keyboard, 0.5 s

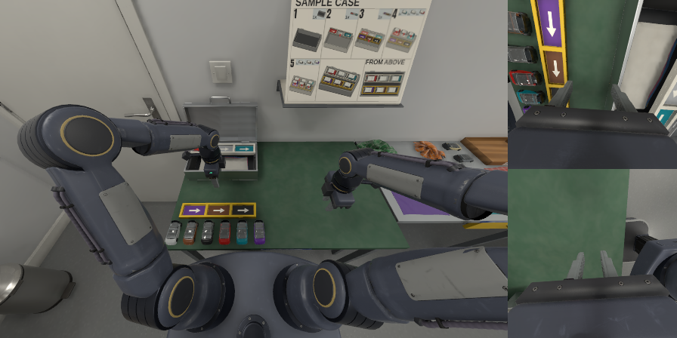R 262 548 272, 0 100 0, 0 0 -100, 30. L -154 590 416, 0 100 0, 0 0 100, 73. Base. Head 0 52. Camera 706, 0 79 61, 100 0 0

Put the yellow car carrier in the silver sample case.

L> f38 s80
